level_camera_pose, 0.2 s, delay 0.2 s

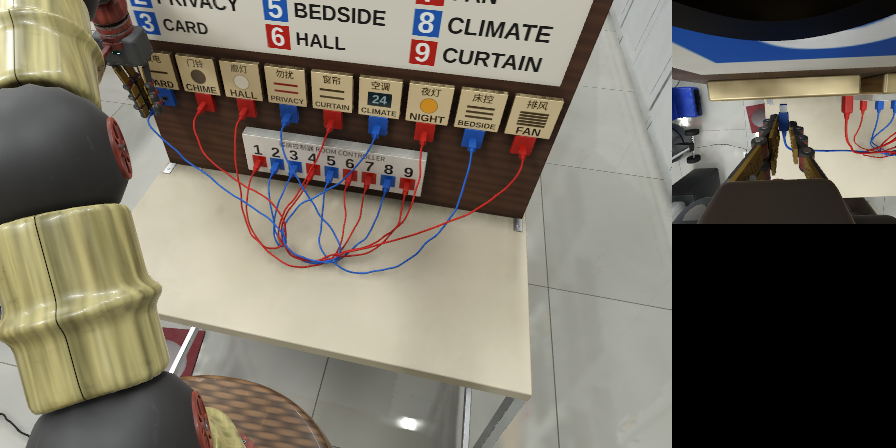R -409 590 881, 4 99 12, 97 -1 -23, 15. Camera 820, -1 74 67, 100 1 0
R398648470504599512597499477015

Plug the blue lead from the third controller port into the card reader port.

R399647472503599511597500477000
